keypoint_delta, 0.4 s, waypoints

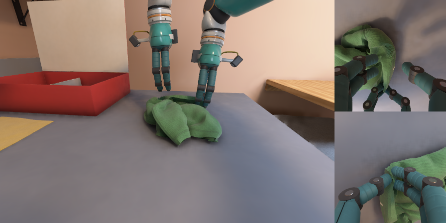R 97 129 398, -13 98 -17, -12 -18 -98, 0, tips 0 -6 143, 12 9 145, -12 9 145. L -5 83 420, 9 100 -1, 13 0 99, 36, tips 0 27 146, 12 -26 147, -12 -26 147. Base. Head 8 22. Camera 966, 0 37 93, 100 0 0

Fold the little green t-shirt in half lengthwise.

R500500500500500500500500500t500516492i500485493m500487494 L485486489495502504494501495t500500500i500500500m500500500 B500500500
